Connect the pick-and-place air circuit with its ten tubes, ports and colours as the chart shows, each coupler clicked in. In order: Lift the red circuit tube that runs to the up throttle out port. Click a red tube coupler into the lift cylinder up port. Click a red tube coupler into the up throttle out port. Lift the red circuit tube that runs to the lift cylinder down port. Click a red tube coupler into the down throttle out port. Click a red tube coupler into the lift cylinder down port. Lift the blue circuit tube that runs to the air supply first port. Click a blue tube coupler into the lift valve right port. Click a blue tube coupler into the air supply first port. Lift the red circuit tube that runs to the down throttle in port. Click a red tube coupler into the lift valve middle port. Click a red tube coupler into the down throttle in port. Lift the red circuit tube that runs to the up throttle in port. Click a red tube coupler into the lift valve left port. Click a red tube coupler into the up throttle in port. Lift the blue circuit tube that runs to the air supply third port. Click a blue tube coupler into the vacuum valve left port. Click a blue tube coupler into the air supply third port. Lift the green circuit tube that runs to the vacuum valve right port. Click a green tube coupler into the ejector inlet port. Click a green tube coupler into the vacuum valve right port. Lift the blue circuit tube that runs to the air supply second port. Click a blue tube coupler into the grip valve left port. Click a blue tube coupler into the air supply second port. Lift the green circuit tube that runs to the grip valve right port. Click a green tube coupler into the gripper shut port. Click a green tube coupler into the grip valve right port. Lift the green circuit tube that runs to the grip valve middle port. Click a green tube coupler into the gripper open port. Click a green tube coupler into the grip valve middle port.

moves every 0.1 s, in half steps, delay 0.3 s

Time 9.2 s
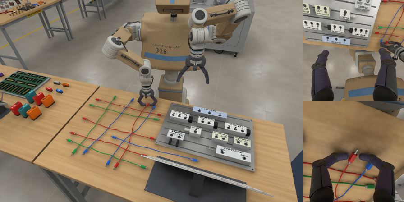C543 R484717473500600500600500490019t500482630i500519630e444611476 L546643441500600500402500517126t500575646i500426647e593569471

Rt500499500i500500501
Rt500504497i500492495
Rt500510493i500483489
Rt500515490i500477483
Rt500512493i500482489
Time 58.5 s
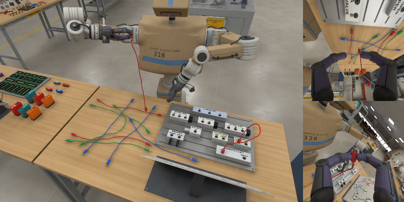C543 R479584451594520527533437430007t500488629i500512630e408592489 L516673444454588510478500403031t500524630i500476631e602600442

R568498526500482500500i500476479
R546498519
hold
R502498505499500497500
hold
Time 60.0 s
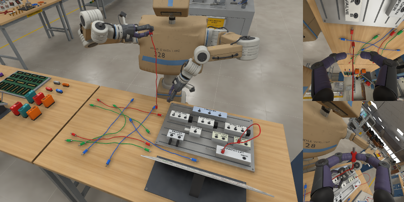C543 R496584457589519541543437436007t500488629i500512629e416596480 L516673444454588510478500403031t500524630i500476631e602600442

B501502495
B502508481
B504515463
B506519452
B507520450
B506517458
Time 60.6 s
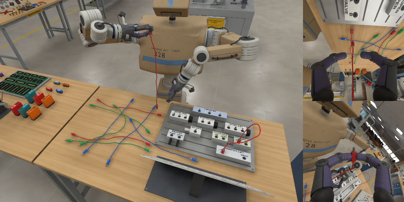C543 R495584458591519537541437434007t500488629i500512629e417596485 L515673444455588512474500403031t500524630i500476631e600600436

B503510475
Rt500512494i500475478
hold
hold
hold
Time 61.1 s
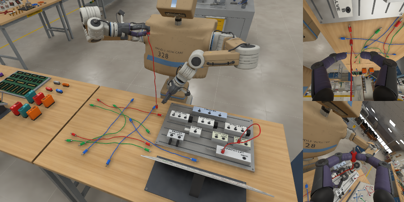C543 R493584458595519525531437429007t500488629i500512629e418596495 L511673442457588519461500408031t500524630i500476631e595600424

hold
hold
hold
hold
hold
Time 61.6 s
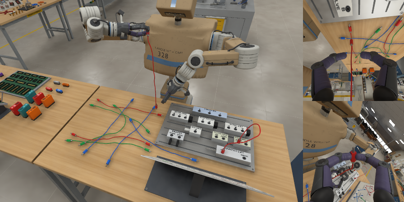C543 R493584458595519525531437429007t500488630i500511629e418596495 L510673442457588518461500408031t500524630i500476631e595600424

hold
hold
hold
L497516510500492500500
L491536518501484498500
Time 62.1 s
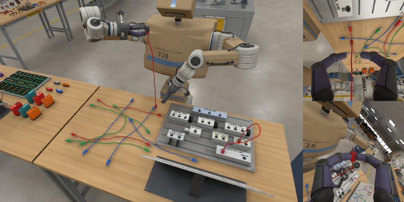C543 R493584458595519525531437429007t500488630i500511629e418596495 L510673442457588518461500408031t500524630i500476631e595600425

L485552524500478496500
L482562527500472496500
L475566527500468496500
L471562526500470496500
L468548519499476497500
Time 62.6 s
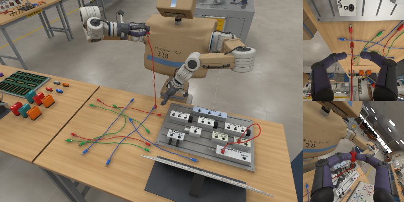C543 R493584458595519525531437429007t500488630i500511629e418596495 L508682446457589513473501404031t500524630i500476631e588607424

L467534512498482499500
L472522506498490499500
L478514504
L487504503
L496500503
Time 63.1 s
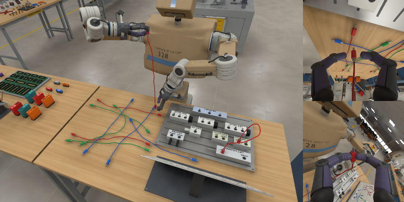C543 R493584458595519525531437429007t500488630i500511629e418596495 L499696450458591504495502400031t500524630i500476631e574615426

L502498501
hold
Lt500494500i500505500
L500494500
L497492501t500495500i500505500
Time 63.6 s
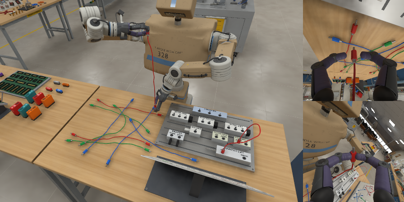C543 R493584458595519525531437429007t500488630i500511629e418596495 L496698450458591503495502400031t500524630i500476631e572616427

Lt500497500i500505500
Li500505500
L502496501t500498500i500505500
Lt500497500i500505500
Lt500496500i500505500
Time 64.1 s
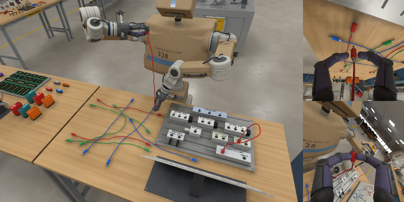C543 R493584458595519525531437429007t500488630i500511629e418596495 L496697450458591503495502400016t500517630i500484631e572615427

Lt500496500i500505500
Lt500498498i500505497
Lt500492493i500515490
Lt500486489i500522483
Lt500485489i500523483
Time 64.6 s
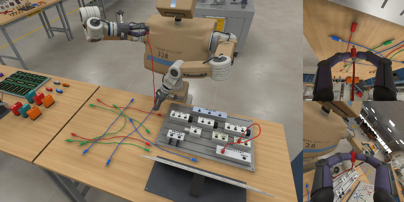C543 R493584458595519525531437429007t500488630i500511629e418596495 L496697450458591503495502400009t500514631i500488631e572615427

Lt500484490i500524483
hold
R505502503 L504494500
R505522503 L515480497500496500500
R507544499497500501500 L531466489498490499500e523472494
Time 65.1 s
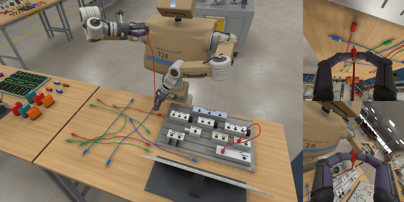C543 R493584458595519525531437429007t500488630i500511629e418596495 L496697450458591503495502400008t500513629i500489630e572615427

R516554490481494502500 L558468478497476496500e538462492
R528554481462486503500 L584480469496464494500
R534550473453484505500 L597488464496456494500
R536546469447484507500 L603490461496452494500
R536544469445484506500 L603496461496452494500
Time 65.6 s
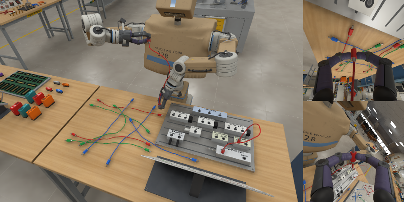C543 R495596456593524527535428440007t500488630i500511629e419599493 L507691445460591495512500401007t500513630i500489630e580608425

R536542469445484506500 L601498462496452495500
R537540467445484506500 L599498461495452497500
R538540466445484506500 L602500460495452497500e556488500
R538538466445484506500 L602500460496452498500e558476505
R538538466445484506500 L602500460498452499500e563474510
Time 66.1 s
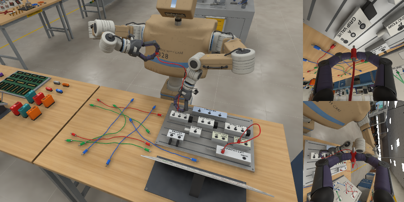C543 R504609446587542525545412488007t500488630i500511629e428591489 L534690433469592475554495416007t500513630i500489630e595605423

R538538466446484504500 L601502457497452501500e571488511
R538536466446484504500 L597502455497454501500e581504512
R539538464444484505500 L597502451498452504500e589514519
R538536466445484506500 L594502449498452504500e589516523
R537538467446484504500 L589504445497454505500e582520529
